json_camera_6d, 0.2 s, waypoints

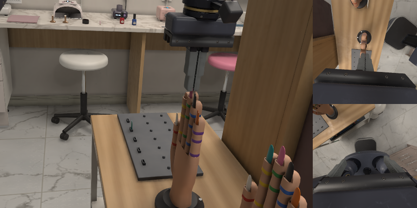R -206 -125 353, -9 91 41, -18 39 -90, 110. L 64 -38 633, -9 91 41, -96 3 -27, 1. Camera 493, 9 -91 -41
{"right": {"position": [-0.206, -0.125, 0.353], "rotation": [0.980, 0.156, -0.124, -0.176, 0.389, -0.904], "gripper": 0.110}, "left": {"position": [0.064, -0.038, 0.633], "rotation": [0.253, 0.421, -0.871, -0.963, 0.025, -0.267], "gripper": 0.001}}

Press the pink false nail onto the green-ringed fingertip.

{"right": {"position": [-0.206, -0.125, 0.352], "rotation": [0.980, 0.156, -0.124, -0.177, 0.390, -0.904], "gripper": 0.110}, "left": {"position": [0.063, -0.029, 0.637], "rotation": [0.254, 0.415, -0.874, -0.963, 0.020, -0.270], "gripper": 0.000}}
